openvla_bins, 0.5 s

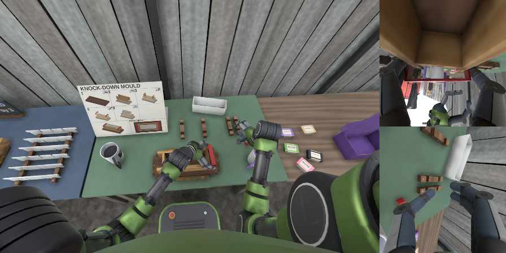R 261 14 830, -25 -29 92, -31 -88 -36, 28, tips 0 -23 146, 12 22 146, -12 22 146. L 107 153 842, 70 32 64, -8 -85 52, 107, tips 0 56 146, 12 -64 146, -12 -71 144. Base. Camera 1705, 0 -52 -86

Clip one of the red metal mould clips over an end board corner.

128 128 129 128 128 128 58 128 128 128 128 128 128 128 128 128 128 129 134 128 129 127 182 128 128 128 128 128 128 128 126 128 128 128 128
